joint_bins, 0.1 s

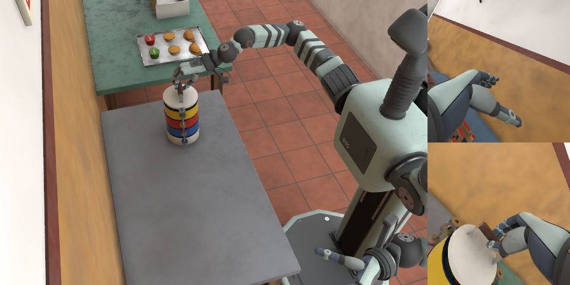R joints 149 91 44 109 39 19 -80, 544 -449 247, 48 -6 -87, 87 -3 48, 13, tips 13 24 105, 18 51 105, 4 50 105, -11 48 102. L joints 170 11 -55 142 -80 45 16, 458 361 440, 90 -44 1, -43 -88 -21, 81, tips 13 10 103, 18 -89 104, 3 -89 105, -11 -90 102. Torso joints 684. Base. Camera 739 590 1158, -19 -63 -75, -96 29 0

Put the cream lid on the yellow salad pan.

127 129 127 128 126 128 126 2 127 129 127 128 128 128 128 129 128 128 128 128 128 128 128 128 128 128 128 255 128 128 128 128 128 128 128 128 128 128 128 128 128 128 128 128
